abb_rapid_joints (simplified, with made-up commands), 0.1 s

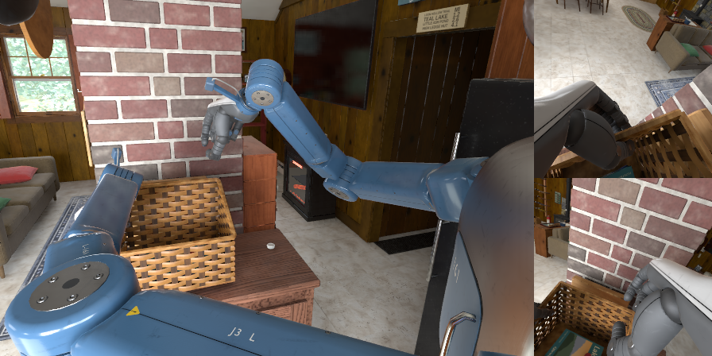R joints 66 45 -34 120 28 -116 82, 759 -346 393, 41 7 -91, 65 -72 24, 27, tips 23 33 155, 24 100 156, 9 62 105, -15 58 93, -31 56 84. L joints 84 1 -84 55 55 -55 118, 990 -225 175, 20 -72 -66, -78 -53 34, 11, tips 21 -47 176, 30 -77 177, 7 -81 177, -17 -82 171, -39 -78 155. Torso joints 625. Camera 282 407 617, 35 -88 -32, -93 -37 2
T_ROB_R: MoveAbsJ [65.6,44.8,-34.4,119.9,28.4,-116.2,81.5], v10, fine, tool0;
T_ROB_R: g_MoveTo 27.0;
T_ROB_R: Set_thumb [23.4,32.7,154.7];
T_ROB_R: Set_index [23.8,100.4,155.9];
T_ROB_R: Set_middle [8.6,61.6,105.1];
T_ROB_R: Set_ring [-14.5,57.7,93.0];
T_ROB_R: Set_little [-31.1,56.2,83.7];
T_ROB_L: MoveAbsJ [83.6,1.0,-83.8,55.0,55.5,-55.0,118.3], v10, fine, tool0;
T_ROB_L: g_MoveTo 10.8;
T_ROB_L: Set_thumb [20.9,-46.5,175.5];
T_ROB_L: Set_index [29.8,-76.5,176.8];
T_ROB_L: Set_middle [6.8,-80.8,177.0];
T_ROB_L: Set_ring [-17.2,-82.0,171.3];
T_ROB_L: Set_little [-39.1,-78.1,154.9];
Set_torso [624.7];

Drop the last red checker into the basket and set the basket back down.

T_ROB_R: MoveAbsJ [66.0,45.3,-34.7,119.9,29.2,-116.3,81.7], v30, fine, tool0;
T_ROB_R: g_MoveTo 27.3;
T_ROB_R: Set_thumb [23.0,32.0,154.7];
T_ROB_R: Set_middle [8.6,61.6,105.3];
T_ROB_R: Set_ring [-14.5,56.8,94.2];
T_ROB_R: Set_little [-30.9,56.1,83.9];
T_ROB_L: MoveAbsJ [82.8,0.7,-83.1,53.9,57.3,-54.9,117.1], v60, fine, tool0;
T_ROB_L: g_MoveTo 0.0;
T_ROB_L: Set_thumb [26.5,-71.5,167.6];
T_ROB_L: Set_index [28.5,-65.6,172.1];
T_ROB_L: Set_middle [6.6,-64.9,169.0];
T_ROB_L: Set_ring [-16.5,-74.9,168.3];
T_ROB_L: Set_little [-37.9,-74.0,153.6];
